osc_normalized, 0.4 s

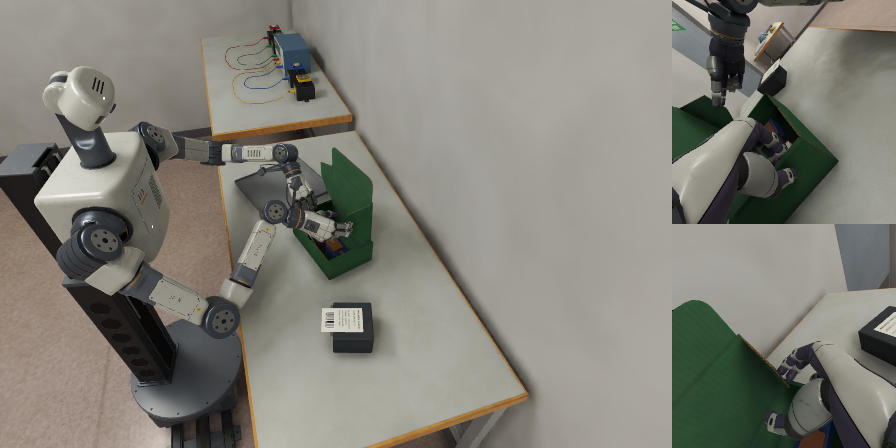R 652 27 987, 67 58 -46, 63 -78 -7, 49, tips 15 14 124, 23 78 126, 6 78 125, -10 40 67, -22 39 59. L 536 193 879, 21 -16 -96, -20 96 -20, 4, tips 16 -39 124, 19 -59 125, 4 -56 125, -13 -53 122, -27 -55 109. Base. Camera 538 -845 1807, 8 72 -69, 99 -11 0

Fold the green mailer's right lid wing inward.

[0.070, -0.223, -0.009, 0.038, -0.079, 0.257, 0.00, 0.000, 0.000, 0.000, 0.000, 0.000, 0.000, 0.000, 0.000, 0.000, 0.000, 0.000, 0.000, 0.000, 0.000, 0.000, 0.000, 0.000, 0.000, 0.000, 0.000, 0.000, 1.00, 0.000, 0.000, 0.000, 0.000, 0.000, 0.000, 0.000, 0.000, 0.000, 0.000, 0.000, 0.000, 0.000, 0.000, 0.000, 0.000, 0.000, 0.000]
